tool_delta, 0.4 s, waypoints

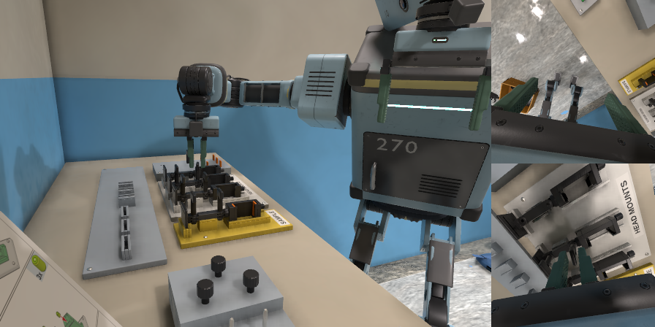R -121 216 779, 0 100 0, 99 0 10, 18. L 271 51 463, 0 100 0, -87 0 49, 110. Base. Camera 300, 1 27 96, 100 -2 0

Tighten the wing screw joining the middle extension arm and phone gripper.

R500500500500500471516 L500500500 B500500500
